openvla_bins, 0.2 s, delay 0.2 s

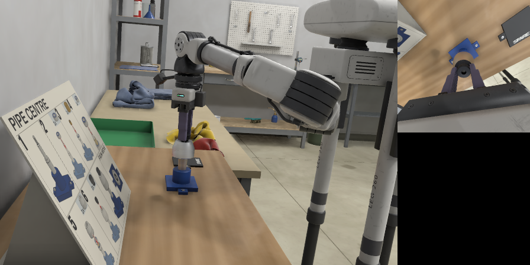R -36 5 1061, -7 97 22, 26 -20 95, 29. Base. Camera 386, 8 -97 -23

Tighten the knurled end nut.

128 128 128 130 101 121 101 128 128 128
